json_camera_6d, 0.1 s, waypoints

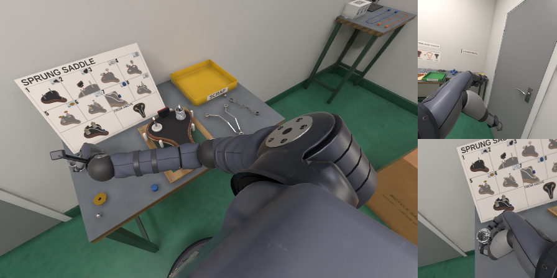R -464 84 630, -76 48 45, -15 -80 59, 19, tips 15 22 124, 15 68 125, 6 44 68, -9 40 60, -21 39 54. L -578 172 135, -71 -10 70, 70 -21 68, 96, tips 15 12 123, 21 -106 124, 4 -106 125, -13 -107 122, -28 -104 102. Base. Head -50 53. Camera 1416, 0 -59 -80
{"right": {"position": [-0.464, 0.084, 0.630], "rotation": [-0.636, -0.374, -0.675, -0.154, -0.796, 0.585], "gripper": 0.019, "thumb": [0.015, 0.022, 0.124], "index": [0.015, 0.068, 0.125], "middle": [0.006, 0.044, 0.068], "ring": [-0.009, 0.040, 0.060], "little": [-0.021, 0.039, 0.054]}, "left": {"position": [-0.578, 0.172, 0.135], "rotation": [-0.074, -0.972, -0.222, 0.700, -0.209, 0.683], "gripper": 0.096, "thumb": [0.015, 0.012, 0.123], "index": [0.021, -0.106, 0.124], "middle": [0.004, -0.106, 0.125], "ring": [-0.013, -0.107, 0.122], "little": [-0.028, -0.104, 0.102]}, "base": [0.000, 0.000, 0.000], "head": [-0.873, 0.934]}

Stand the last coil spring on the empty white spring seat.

{"right": {"position": [-0.464, 0.081, 0.627], "rotation": [-0.637, -0.378, -0.672, -0.145, -0.797, 0.586], "gripper": 0.004, "thumb": [0.016, 0.039, 0.120], "index": [0.017, 0.052, 0.121], "middle": [0.006, 0.044, 0.065], "ring": [-0.010, 0.041, 0.057], "little": [-0.021, 0.040, 0.053]}, "left": {"position": [-0.578, 0.172, 0.135], "rotation": [-0.074, -0.972, -0.222, 0.700, -0.209, 0.683], "gripper": 0.096, "thumb": [0.015, 0.012, 0.123], "index": [0.021, -0.106, 0.124], "middle": [0.004, -0.106, 0.125], "ring": [-0.013, -0.107, 0.122], "little": [-0.028, -0.104, 0.102]}, "base": [0.000, 0.000, 0.000], "head": [-0.871, 0.934]}
